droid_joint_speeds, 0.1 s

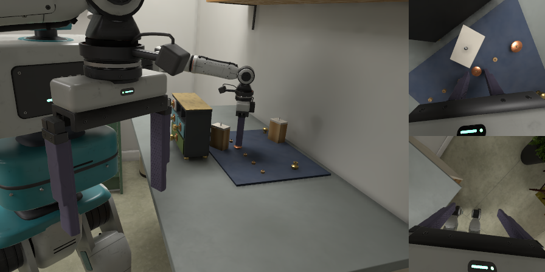R joints 116 27 -92 95 -66 98 -111, 429 -96 261, 0 0 -100, 0 -100 0, 128. L joints 91 125 -98 93 89 -83 0, 129 683 43, 0 0 -100, -54 84 0, 45. Torso joints 322. Base. Camera 735 -311 497, -58 73 -36, 77 63 6

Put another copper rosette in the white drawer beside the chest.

[0.00, 0.00, 0.00, 0.00, 0.00, 0.00, 0.00, 0.00, 0.01, -0.02, -0.14, -0.03, -0.01, 0.13, -0.01, 0.65, 0.000, 0.000, 0.000, 0.00]
